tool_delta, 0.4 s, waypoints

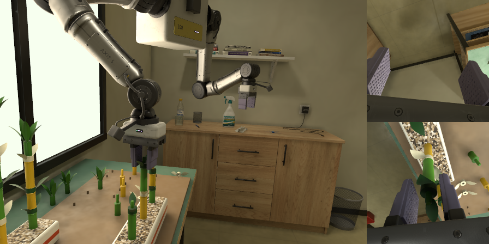R -90 220 611, 0 100 0, -95 0 32, 31. L 322 132 1241, 0 100 0, -60 0 -80, 94. Base. Camera 441, 1 18 98, 100 -4 0

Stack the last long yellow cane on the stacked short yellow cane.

R480513457500500500500 L500500500 B500500499
